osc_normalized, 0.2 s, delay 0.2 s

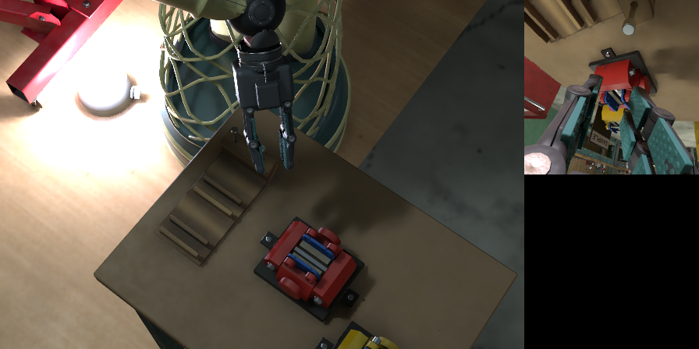R 590 183 156, 59 24 -77, -40 91 -2, 31. Camera 1081 286 1226, -39 -9 -92, -22 97 -1

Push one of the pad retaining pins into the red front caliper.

[-0.228, -0.139, -0.071, 0.032, -0.027, -0.306, 0.44]
